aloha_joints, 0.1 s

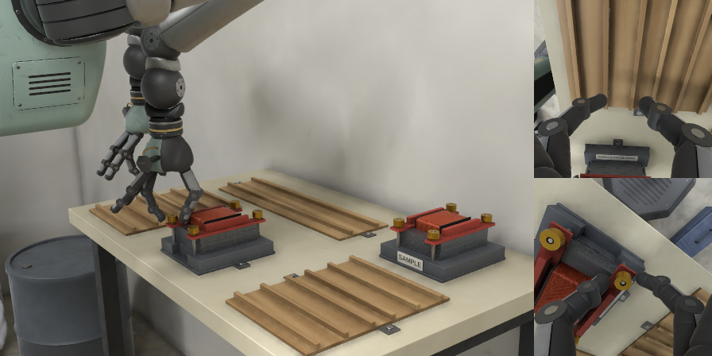R joints 101 -2 -116 125 -62 -6 83, 289 23 77, 0 1 -100, -65 76 1, 28, tips 0 -24 145, 23 103 129, 0 22 147, -23 103 129. L joints 107 55 -124 137 -69 -8 -12, 353 254 100, 0 0 -100, 100 1 0, 33, tips 0 26 145, 23 -102 129, 0 -25 147, -23 -102 129. Torso joints 810. Base. Camera -221 -1081 470, 53 81 -27, 83 -55 -3
[1.867, 0.967, -2.170, 2.388, -1.202, -0.139, -0.218, 0.26, 0.000, 0.026, 0.145, 0.023, -0.102, 0.129, 0.000, -0.025, 0.147, -0.023, -0.102, 0.129, 1.758, -0.038, -2.018, 2.183, -1.085, -0.104, 1.448, 0.22, 0.000, -0.024, 0.145, 0.023, 0.103, 0.129, 0.000, 0.022, 0.147, -0.023, 0.103, 0.129, 0.810, 0.000, 0.000, 0.000]

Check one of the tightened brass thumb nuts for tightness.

[1.866, 0.967, -2.170, 2.388, -1.202, -0.140, -0.218, 0.27, 0.000, 0.026, 0.145, 0.023, -0.102, 0.129, 0.000, -0.024, 0.147, -0.023, -0.102, 0.128, 1.753, -0.039, -2.023, 2.179, -1.084, -0.109, 1.447, 0.22, 0.000, -0.024, 0.145, 0.023, 0.103, 0.129, 0.000, 0.022, 0.147, -0.023, 0.102, 0.129, 0.810, 0.000, 0.000, 0.000]
